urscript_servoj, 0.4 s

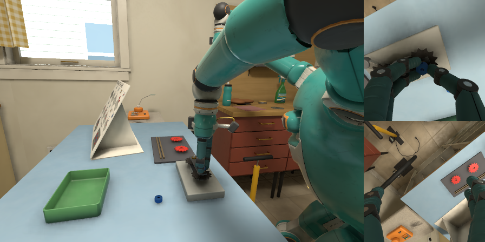R joints 135 64 -67 87 116 -115 -29, 478 -167 341, 0 0 -100, 0 100 0, 126, tips 0 -75 146, 12 74 147, -12 74 147. L joints 131 97 -109 132 -81 74 159, 386 292 74, 1 1 -100, -20 98 0, 8, tips 0 12 145, 12 -13 147, -12 -13 146. Torso joints 400. Base. Camera 253 725 318, 40 -88 -26, -91 -42 3
servoj([2.3570, 1.1115, -1.1731, 1.5098, 2.0165, -2.0032, -0.5100]) # right
rq_move(0) # right
set_thumb([0.000, -0.075, 0.146]) # right
set_index([0.012, 0.074, 0.147]) # right
set_middle([-0.012, 0.074, 0.147]) # right
servoj([2.2840, 1.6864, -1.8945, 2.2972, -1.4096, 1.2831, 2.7750]) # left
rq_move(238) # left
set_thumb([0.000, 0.012, 0.145]) # left
set_index([0.012, -0.013, 0.147]) # left
set_middle([-0.012, -0.013, 0.146]) # left
set_torso([0.400])
set_base([0.000, 0.000, 0.0000])

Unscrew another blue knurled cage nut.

servoj([2.2629, 1.6895, -1.8707, 2.2975, -1.4105, 1.2859, 2.5175]) # left
rq_move(225) # left
set_thumb([0.000, 0.016, 0.145]) # left
set_index([0.012, -0.017, 0.147]) # left
set_middle([-0.012, -0.017, 0.146]) # left
set_base([0.000, 0.000, 0.0001])
